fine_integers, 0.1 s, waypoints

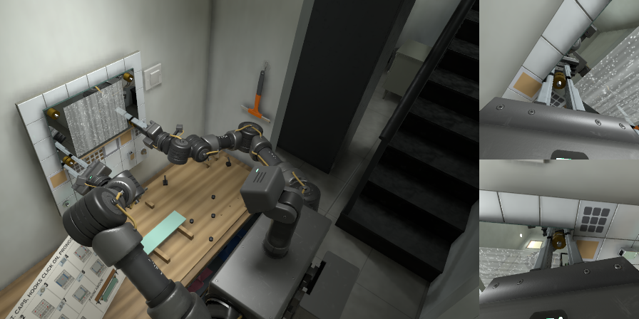R 718 -190 460, 100 -6 0, -2 -31 -95, 26. L 730 81 461, 100 -5 0, -4 -89 45, 24. Base. Camera -57 506 1315, 31 -64 -70, -84 -54 12
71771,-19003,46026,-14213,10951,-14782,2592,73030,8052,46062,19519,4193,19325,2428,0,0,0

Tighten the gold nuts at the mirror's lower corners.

71754,-18775,45979,-11945,12405,-12533,1528,72981,8110,46065,21179,1339,21043,1495,2,0,-3
